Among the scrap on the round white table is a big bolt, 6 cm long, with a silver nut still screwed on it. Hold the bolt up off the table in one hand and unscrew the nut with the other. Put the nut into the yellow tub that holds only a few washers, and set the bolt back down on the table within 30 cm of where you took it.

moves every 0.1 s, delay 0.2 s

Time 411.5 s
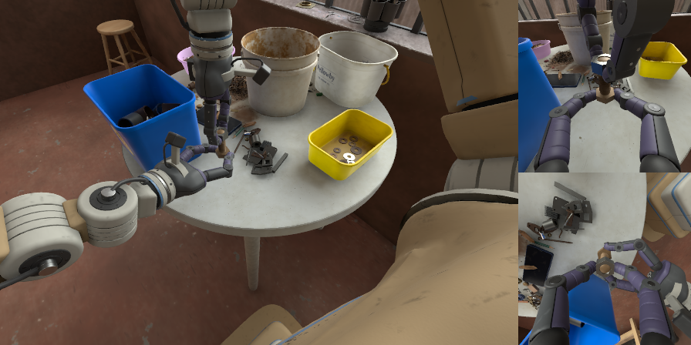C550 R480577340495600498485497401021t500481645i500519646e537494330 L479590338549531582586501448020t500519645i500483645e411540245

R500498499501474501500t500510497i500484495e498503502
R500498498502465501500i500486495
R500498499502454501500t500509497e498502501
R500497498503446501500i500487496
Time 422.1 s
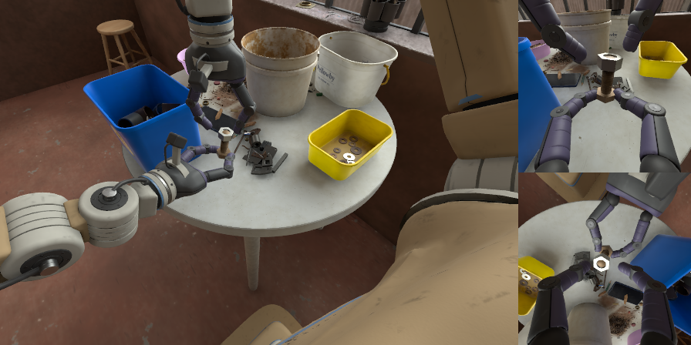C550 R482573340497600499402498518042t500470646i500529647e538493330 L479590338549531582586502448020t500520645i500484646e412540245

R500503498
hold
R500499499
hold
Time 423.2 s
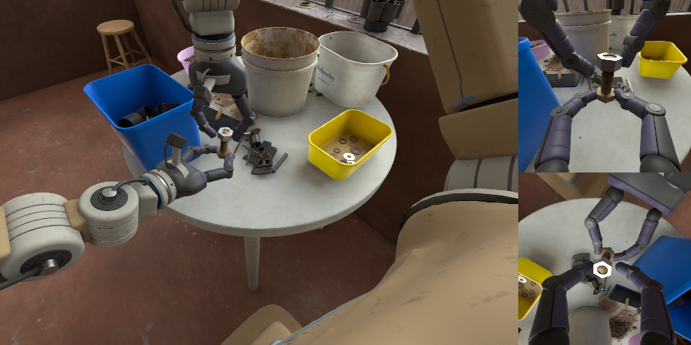C550 R482577340498600500402498517027t500478647i500522647e538495331 L479590338549531582586502448020t500520645i500483646e412540245

Rt500508496i500488494
Ri500489496
R498498498t500510497i500488496
R497498498
R497497498
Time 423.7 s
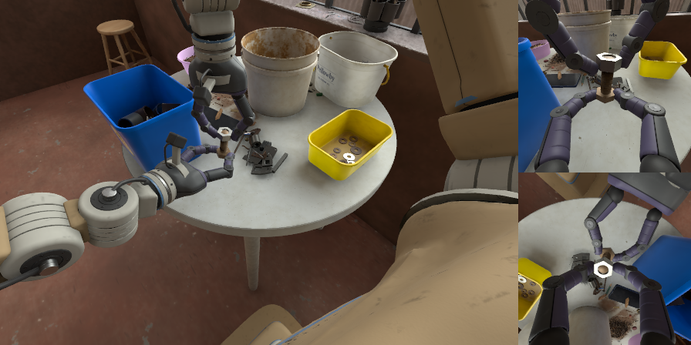C550 R482577340497600500402498517025t500478645i500519646e538495331 L479590338549531582586501448020t500519645i500483646e412540245

R497497498
R497497498 Lt500479491i500531484
R497498498
hold
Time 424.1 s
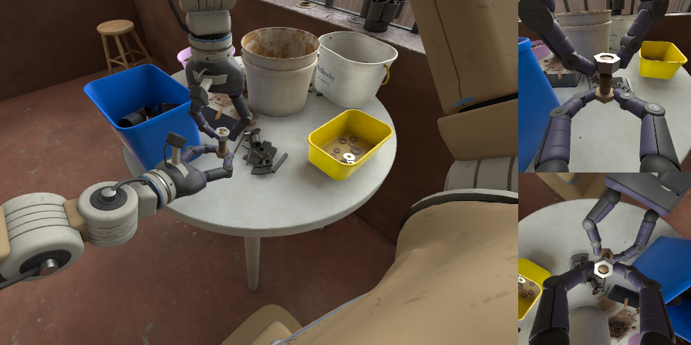C550 R481577340498600500402498518024t500479645i500519646e536495331 L479590338549531582586501448020t500518645i500482646e412540245

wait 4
Rt500505499i500494499
Rt500501500i500499500
Rt500498500i500502500 Li500532483
Rt500497500i500504500
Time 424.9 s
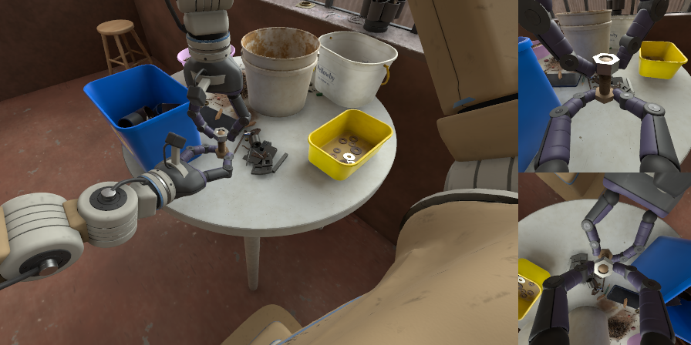C550 R480577339498600500402498517024t500478646i500519646e536495331 L479590338549531582586501448020t500518645i500482646e411540245

hold
Ri500503500
Rt500501499
hold
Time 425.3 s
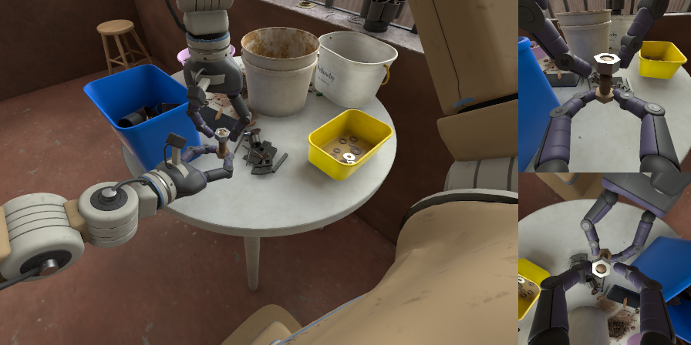C550 R480577339497600500402498517032t500474646i500522646e536495331 L479590338549531581586501448020t500518645i500482646e412540245

R502498497502500502500t500498499i500504500
R505498496505500506500t500497499i500505500
R505497495507491507500t500497500
R503498496505475504500t500499500
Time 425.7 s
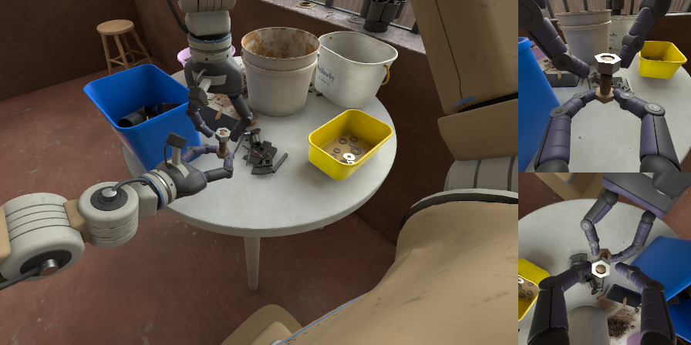C550 R481577339495600501402495517036t500472646i500525646e537495331 L479590338549531581586501448020t500519645i500482646e412540245

R500498497505459499500t500500501
R500499499505449497500e498494494
R500498499506448497500
R501498498505452497500
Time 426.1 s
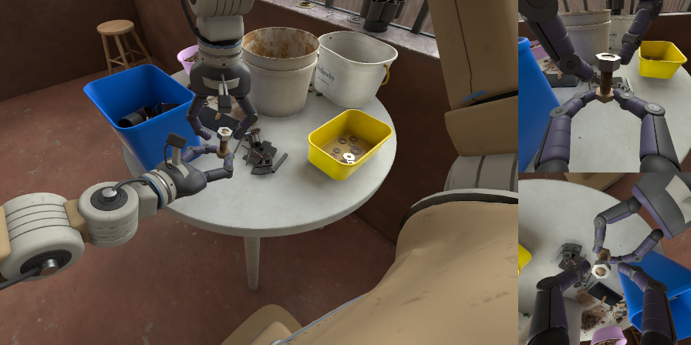C550 R481576339489599506403491475041t500470646i500528646e543495332 L479590338549531581586502448020t500519645i500482646e412540245

R501498498504464498500e497503502
R500499499502483499500
hold
hold
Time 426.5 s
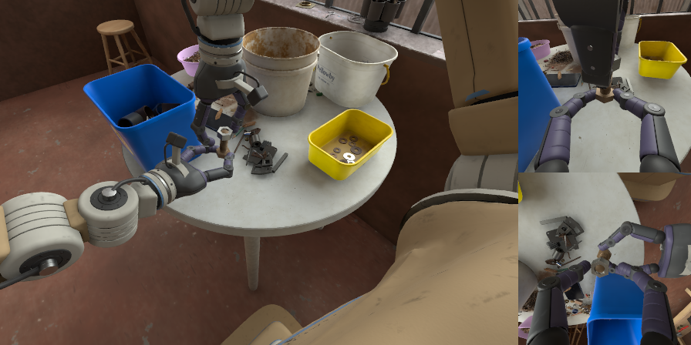C550 R481576338489599505434497425041t500471646i500528646e543493331 L479590338549531582586502448020t500519645i500482646e412539245

R500498498500500500500
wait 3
R502499502496501504500
R503500504492501507500
R504500504493501505500
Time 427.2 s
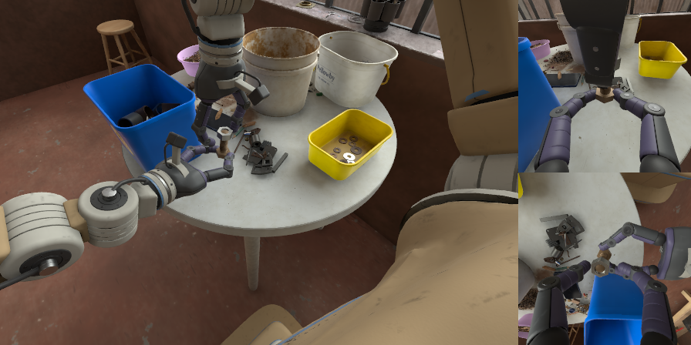C550 R482576339489599505434497425041t500471646i500528646e543493331 L479590338549531582586502448020t500519645i500482646e412539245

R501499500497500502500
hold
R500499498
hold
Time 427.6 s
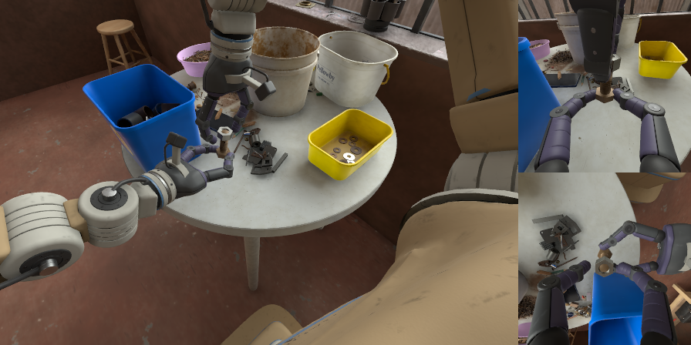C550 R482577340483599497434487426041t500471646i500528646e548496334 L479590338549531581586502448020t500519645i500482646e411539245

hold
hold
hold
Rt500512500i500489501
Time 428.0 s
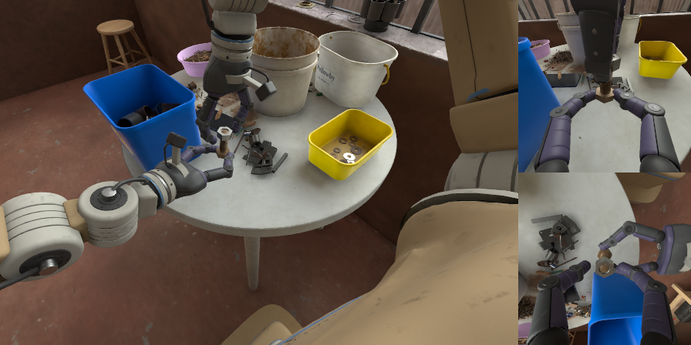C550 R482577340483598497434486426041t500471646i500528646e549497335 L479590338549531582586502448020t500519645i500482646e412539245

Li500533482
Rt500511500i500489500
Rt500503499i500496498
Rt500505497i500491496
Rt500509496i500486494
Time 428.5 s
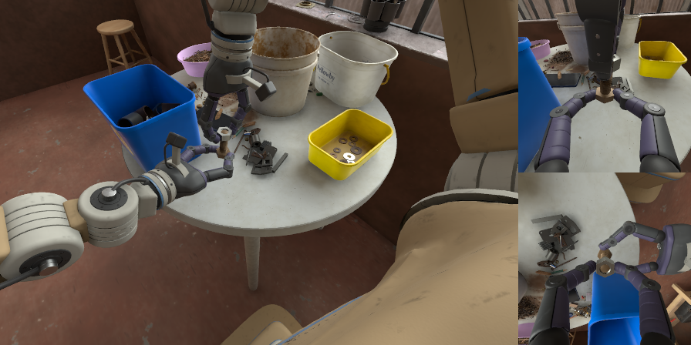C550 R482577340483599497434486426024t500480647i500521648e549497335 L479590338549531582586502448020t500519645i500482646e412539245

R500498498501496500500
R500498498502489500500t500510497
R500498498504476501500
R500498499507461501500i500486496e498501501
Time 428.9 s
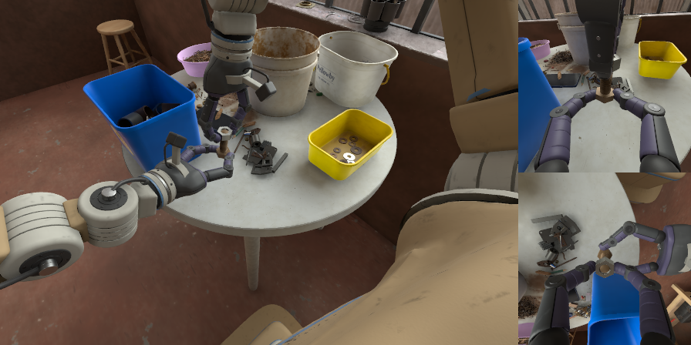C550 R482577340483599497436487425022t500481646i500520646e549496334 L479590338549531582586502448020t500519645i500483646e412539245

R500498499509450501500
R500498498510444501500
R500498498510443502500e498502501
R500497498510441502500
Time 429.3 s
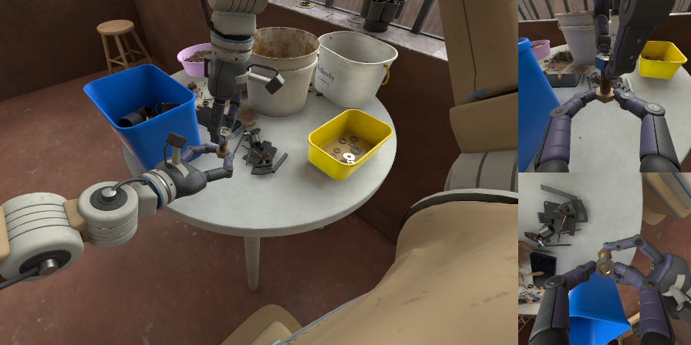C550 R482577340483599497480494402022t500481646i500520646e548496334 L479590338549531582586502448020t500519645i500483646e411540245

R500498499510443502500
R500498499511443502500e498501501
R500498498511442502500
R501498498510442501500e498502501
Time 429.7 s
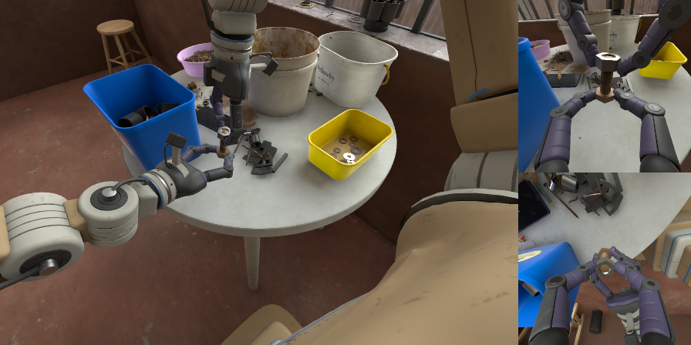C550 R482577340483598497557507418022t500481646i500520647e549496334 L479590338549531582586502448020t500519645i500483646e412539245

R501498498510442501500
R500498499510442502500
R500498499510442502500e498502502
R500498499510443502500
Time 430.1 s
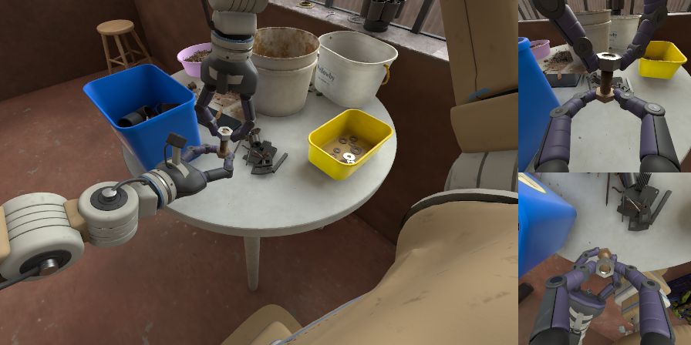C550 R482577340483599497598516488022t500481646i500520647e549496334 L479590338549531582586502448020t500519645i500483646e412539245

R500498499510443502500
R500498499511443502500e498502501
R500498499511443501500 L500498498
R501498499510445501500
